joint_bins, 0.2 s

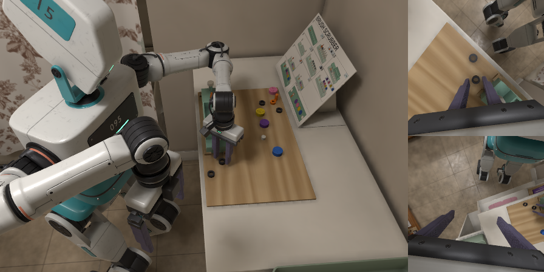R joints 142 38 -113 98 -49 96 -126, 400 -184 284, 0 0 -100, 0 100 0, 128. L joints 77 55 -76 123 -94 97 -34, 377 217 36, 0 -1 -100, -98 18 0, 38. Torso joints 275. Base. Camera 641 -458 926, -30 61 -73, 91 42 -2

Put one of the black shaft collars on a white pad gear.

128 128 128 128 128 128 128 255 124 128 126 128 123 125 128 75 128 128 128 128
